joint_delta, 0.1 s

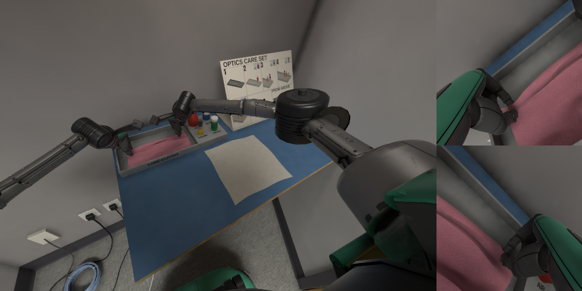R joints 86 22 -97 63 -120 47 -141, 672 -91 21, 0 -8 -100, 97 25 -2, 0, tips 16 42 123, 16 56 125, 7 44 65, -10 42 58, -22 41 52. L joints 64 31 -67 82 36 -63 54, 625 102 24, 0 -8 -100, -100 -2 0, 0, tips 15 -40 123, 16 -56 124, 7 -44 65, -10 -41 58, -22 -41 52. Torso joints 259. Base. Head -23 40. Camera 125 -33 494, 64 -29 -71, -38 -92 4

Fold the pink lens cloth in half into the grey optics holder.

R500495502489505499492506t499489502i499505500m499499509r500498508l501499506 L505496502490504501493509t500511501i499491501m499501509r500501504l501502507 B500500500 E501500
